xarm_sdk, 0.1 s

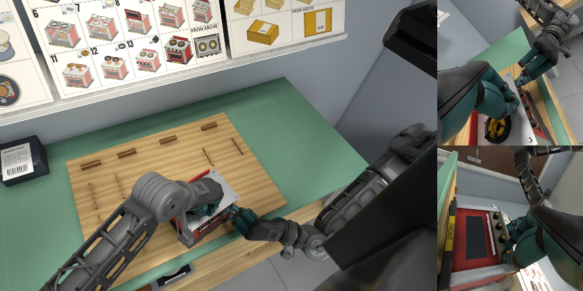R 329 -35 111, 97 22 -11, -12 83 55, 3, tips 16 33 125, 16 58 126, 6 44 68, -10 41 61. L 351 32 141, 1 -5 -100, -11 99 -5, 0, tips 16 -42 123, 23 -50 125, 7 -49 125, -10 -42 58. Base. Camera 113 222 798, 48 -39 -79, -55 -83 9
right.set_servo_cartesian([328.8, -34.7, 111.1, 101.7, 56.1, 112.4])
right.set_gripper_position(30)
right.move_thumb(15.5, 32.9, 125.2)
right.move_index(15.9, 58.4, 125.7)
right.move_middle(6.2, 44.2, 68.2)
right.move_ring(-10.1, 41.4, 60.9)
left.set_servo_cartesian([350.8, 31.8, 141.0, -176.9, 0.5, -173.8])
left.set_gripper_position(0)
left.move_thumb(15.6, -42.5, 123.3)
left.move_index(23.5, -49.6, 125.5)
left.move_middle(6.7, -49.0, 124.9)
left.move_ring(-9.9, -42.5, 57.7)
base.move(0.0, 0.0, 0.0)

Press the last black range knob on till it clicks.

right.set_servo_cartesian([325.9, -35.9, 111.1, 101.7, 56.2, 112.4])
right.set_gripper_position(2)
right.move_thumb(15.6, 40.7, 122.7)
right.move_index(16.6, 53.3, 124.0)
right.move_middle(6.1, 44.1, 68.6)
right.move_ring(-10.1, 41.5, 60.9)
left.set_servo_cartesian([348.5, 31.0, 126.8, -176.9, 0.2, -173.8])
left.move_thumb(15.2, -47.1, 121.9)
left.move_index(23.2, -47.8, 123.9)
left.move_middle(5.7, -46.7, 123.4)
left.move_ring(-9.9, -42.3, 58.0)
base.move(0.2, 0.0, 0.0)
